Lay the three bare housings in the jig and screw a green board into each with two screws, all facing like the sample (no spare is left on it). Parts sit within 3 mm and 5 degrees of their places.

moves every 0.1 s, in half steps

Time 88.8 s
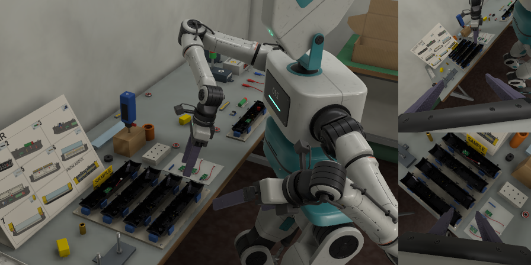C532 R495736577475597495495504600066e496649650 L527684470447566553584534542128e617691447

R540512535500532482500e503504515
R538514535500532482500
R536514532497534483500
R537516530495534485500
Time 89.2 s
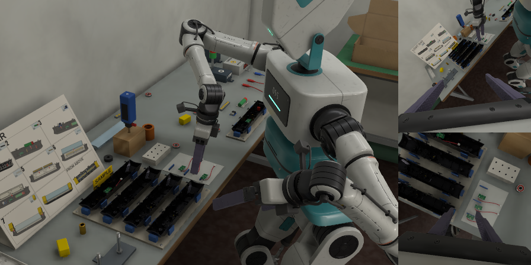C532 R504739584487599499521504598066e497650655 L527685470447566553584534542128e617691447

R535518526495532485500
R530522523495530485500
R521524517495526487500
R512522509496520489500
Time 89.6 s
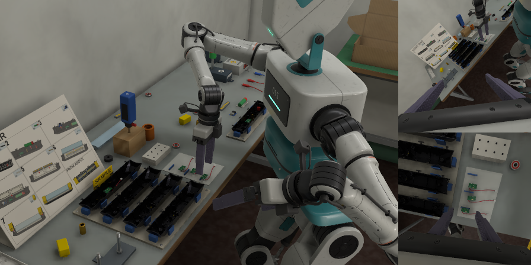C532 R510744589497600496542505591066e498655662 L527684470447566553584534542128e617691447

R505514503
R500506500500504498500
hold
R500498500
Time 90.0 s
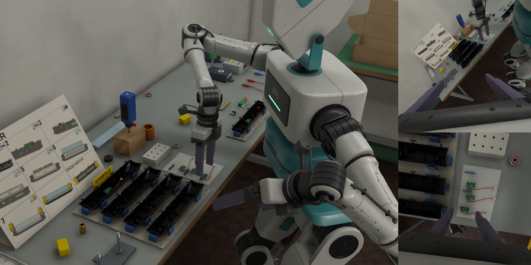C532 R510745589498600496545504589066e498657662 L527684470447566553584534542128e617691447

hold
hold
hold
R503510496498500502495
R508520493
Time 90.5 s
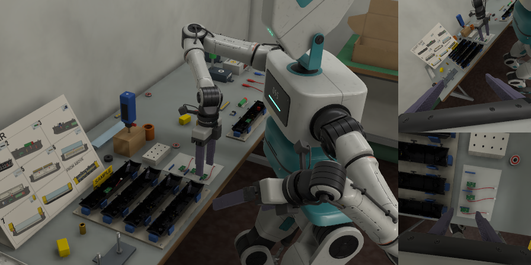C532 R510745588498600496545505589066e498657662 L527684470447566553584534542128e617691447

R509524494500502500495
R507524497500502500500e496508491
R502524498e497506495
R500520500500500500495
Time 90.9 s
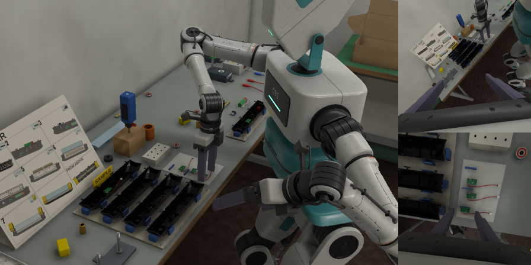C532 R512751588498600495546505589061e497659660 L527685470447566553584534542128e617691447

R498512500
R500504500500500500495
hold
hold
